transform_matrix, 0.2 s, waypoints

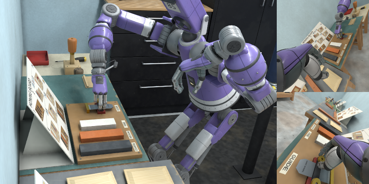R 507 -65 60, 0 -1 -100, 38 93 -1, 17, tips 15 29 125, 25 61 126, 6 62 125, -10 43 57. L 421 382 340, 0 0 -100, -65 76 0, 30, tips 15 -24 124, 21 -69 126, 4 -69 125, -12 -70 122. Base. Camera 1142 1139 834, -51 -73 -45, -85 53 9
right matrix: -0.925 0.380 0.001 0.507 0.379 0.925 -0.006 -0.065 -0.004 -0.005 -1.000 0.060; gripper: 0.017; thumb: 0.015 0.029 0.125; index: 0.025 0.061 0.126; middle: 0.006 0.062 0.125; ring: -0.010 0.043 0.057
left matrix: -0.761 -0.648 0.001 0.421 -0.648 0.761 -0.001 0.382 0.000 -0.001 -1.000 0.340; gripper: 0.030; thumb: 0.015 -0.024 0.124; index: 0.021 -0.069 0.126; middle: 0.004 -0.069 0.125; ring: -0.012 -0.070 0.122
base: 0.000 0.000 0.000

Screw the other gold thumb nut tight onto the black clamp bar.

right matrix: -0.816 0.578 0.000 0.507 0.578 0.816 -0.006 -0.065 -0.004 -0.005 -1.000 0.059; gripper: 0.002; thumb: 0.016 0.039 0.123; index: 0.023 0.055 0.125; middle: 0.006 0.057 0.123
left matrix: -0.761 -0.649 0.001 0.421 -0.649 0.761 -0.001 0.382 0.000 -0.001 -1.000 0.340
